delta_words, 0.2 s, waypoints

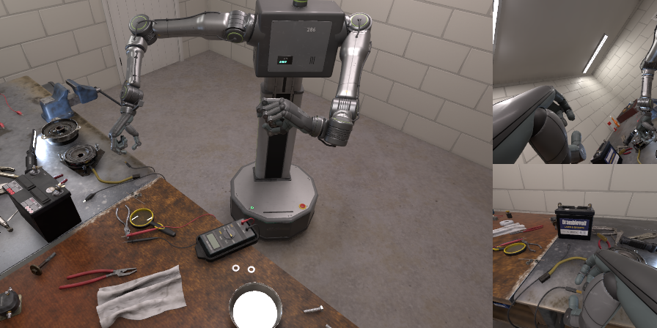R -455 915 1081, 36 85 -39, -74 0 -67, 12, tips 20 34 128, 21 77 130, 7 51 88, -12 48 79, -26 47 71. L 62 596 872, -88 47 4, 45 88 -16, 12, tips 20 -34 128, 21 -77 129, 7 -52 89, -12 -48 78, -25 -47 71. Camera 1843, 3 66 75, 100 -4 0

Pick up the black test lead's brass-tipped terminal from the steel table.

R left 2 down 5 near 2 open 1t501500500i500500500m500500500r500500501l500500500 L right 0t500500500i500501500m500500500r500500500l500500500
